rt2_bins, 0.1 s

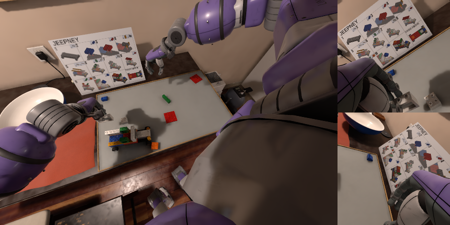R 515 -298 176, 0 0 -100, 86 50 0, 28, tips 15 25 124, 24 68 125, 6 68 125, -10 40 66. L 478 28 153, 1 -1 -100, -94 34 -2, 10, tips 14 -33 125, 25 -57 126, 6 -59 125, -10 -42 56. Base. Head -41 61. Camera 120 -43 585, 37 -32 -87, -66 -75 0

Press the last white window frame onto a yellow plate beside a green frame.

0 128 128 128 128 128 128 180 128 128 128 128 128 128 128 128 128 128 128 128 112 134 130 127 128 125 255 128 128 128 128 128 128 128 128 128 128 128 128 128 128 128 128 128
